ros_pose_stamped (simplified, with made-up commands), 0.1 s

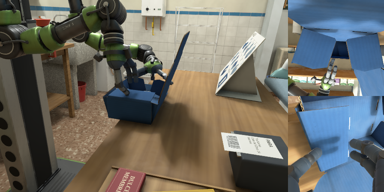R 504 -146 980, 24 34 -91, 2 94 35, 48, tips 0 -33 145, 12 32 147, -12 32 147. L 511 86 916, -1 -91 -42, 100 -2 2, 126, tips 0 103 127, 12 -102 129, -12 -100 130. Base. Camera 715 -779 1206, -23 90 -37, 97 25 3
right_pose: {position: {x: 0.5041, y: -0.1458, z: 0.9800}, orientation: {x: 0.029, y: 0.977, z: 0.177, w: 0.115}}
right_gripper: {position: 0.0479}
right_thumb: {thumb_x: 0.0000, thumb_y: -0.0333, thumb_z: 0.1453}
right_index: {index_x: 0.0115, index_y: 0.0317, index_z: 0.1466}
right_middle: {middle_x: -0.0115, middle_y: 0.0318, middle_z: 0.1468}
left_pose: {position: {x: 0.5111, y: 0.0863, z: 0.9160}, orientation: {x: 0.606, y: 0.586, z: -0.378, w: 0.384}}
left_gripper: {position: 0.1261}
left_thumb: {thumb_x: 0.0000, thumb_y: 0.1031, thumb_z: 0.1267}
left_index: {index_x: 0.0115, index_y: -0.1020, index_z: 0.1288}
left_middle: {middle_x: -0.0115, middle_y: -0.1004, middle_z: 0.1298}
base: {forward: 0.0000, left: 0.0000, turn_left: 0.000}

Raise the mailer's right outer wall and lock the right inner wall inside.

right_pose: {position: {x: 0.4973, y: -0.1705, z: 0.9743}, orientation: {x: 0.040, y: 0.963, z: 0.234, w: 0.130}}
right_gripper: {position: 0.0500}
right_thumb: {thumb_x: 0.0000, thumb_y: -0.0344, thumb_z: 0.1452}
right_index: {index_x: 0.0115, index_y: 0.0332, index_z: 0.1465}
right_middle: {middle_x: -0.0115, middle_y: 0.0333, middle_z: 0.1467}
left_pose: {position: {x: 0.5110, y: 0.0863, z: 0.9158}, orientation: {x: 0.606, y: 0.586, z: -0.378, w: 0.384}}
left_thumb: {thumb_x: 0.0000, thumb_y: 0.1030, thumb_z: 0.1269}
left_index: {index_x: 0.0115, index_y: -0.1023, index_z: 0.1286}
left_middle: {middle_x: -0.0115, middle_y: -0.1020, middle_z: 0.1284}
base: {forward: 0.0000, left: -0.0001, turn_left: 0.000}
